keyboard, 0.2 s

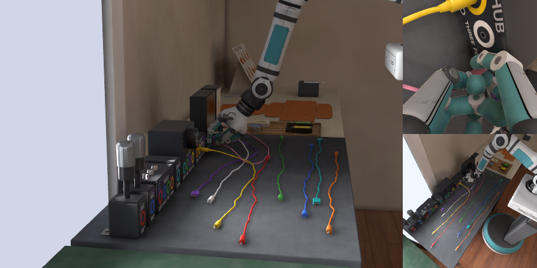R 42 483 2032, -61 79 12, -6 -19 98, 18, tips 0 14 125, 15 -6 146, 10 16 146, 15 -11 103, 23 8 79. Base. Camera 519, 0 21 98, 100 0 0

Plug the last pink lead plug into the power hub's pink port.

> a1 r1 z7
